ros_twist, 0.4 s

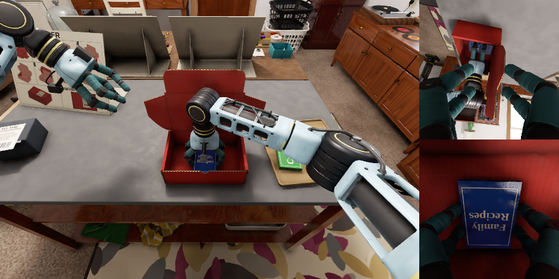R 498 16 797, 0 0 -100, 0 100 0, 72, tips 18 -44 131, 19 45 131, -19 43 131, -19 -45 131. L 535 236 1015, 0 -65 -76, 98 13 -11, 40, tips 19 28 131, 19 -28 131, -19 -28 131, -19 28 131. Base. Head 0 49. Camera 132 2 1311, 66 0 -75, 0 -100 0

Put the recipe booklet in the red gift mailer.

right_twist: {linear: {x: 0.000, y: 0.001, z: 0.052}, angular: {x: 0.00, y: 0.00, z: 0.00}}
right_gripper: {position: 0.085}
right_thumb: {thumb_x: 0.001, thumb_y: -0.018, thumb_z: 0.000}
right_index: {index_x: 0.000, index_y: 0.020, index_z: 0.000}
right_middle: {middle_x: 0.000, middle_y: 0.023, middle_z: 0.000}
right_ring: {ring_x: 0.000, ring_y: -0.017, ring_z: -0.002}
left_twist: {linear: {x: 0.001, y: 0.000, z: -0.001}, angular: {x: 0.00, y: 0.00, z: 0.00}}
left_gripper: {position: 0.040}
left_thumb: {thumb_x: 0.000, thumb_y: 0.000, thumb_z: 0.000}
left_index: {index_x: 0.000, index_y: 0.000, index_z: 0.000}
left_middle: {middle_x: 0.000, middle_y: 0.000, middle_z: 0.000}
left_ring: {ring_x: 0.000, ring_y: 0.000, ring_z: 0.000}
cmd_vel: {linear: {x: 0.000, y: 0.000}, angular: {z: 0.000}}
head: {pan: 0.00, tilt: 0.00}
